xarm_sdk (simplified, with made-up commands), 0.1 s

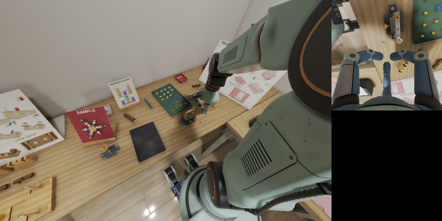R 258 -160 131, -1 0 -100, 77 -63 0, 18, tips 0 -17 132, 14 8 132, -14 9 132. Base. Head -28 55. Camera 44 176 605, 51 -27 -82, -47 -88 0
arm.set_servo_cartesian([257.6, -159.7, 130.7, -179.9, 0.4, 50.6])
arm.set_gripper_position(106)
arm.move_thumb(0.0, -17.0, 132.3)
arm.move_index(14.4, 8.4, 132.3)
arm.move_middle(-14.5, 8.7, 132.3)
base.move(0.0, 0.0, 0.0)
head.move(-27.9, 55.1)

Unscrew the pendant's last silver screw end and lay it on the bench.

arm.set_servo_cartesian([262.0, -155.8, 131.9, -180.3, 0.2, 27.7])
arm.move_thumb(0.0, -17.6, 132.3)
arm.move_index(14.3, 8.4, 132.4)
arm.move_middle(-14.3, 8.7, 132.3)
